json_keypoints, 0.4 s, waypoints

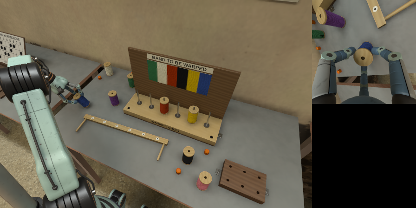R 372 395 87, 28 -42 -87, -48 72 -50, 43, tips 0 -31 146, 24 15 148, -25 15 148. Base. Camera -34 -297 753, 59 31 -75, 42 -90 -4
{"arm": {"points": [338.8, 444.4, 191.0, 387.6, 372.0, 102.8, 357.1, 417.1, 71.3], "thumb": [0.0, -30.6, 145.9], "index": [24.3, 14.6, 147.8], "middle": [-25.3, 14.8, 147.9]}, "base": [0.0, 0.0, 0.000]}

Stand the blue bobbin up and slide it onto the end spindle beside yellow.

{"arm": {"points": [375.5, 413.7, 198.0, 397.2, 358.1, 91.1, 375.8, 398.7, 76.5], "thumb": [0.0, -29.5, 145.9], "index": [21.7, 12.6, 146.5], "middle": [-21.7, 13.0, 146.9]}}
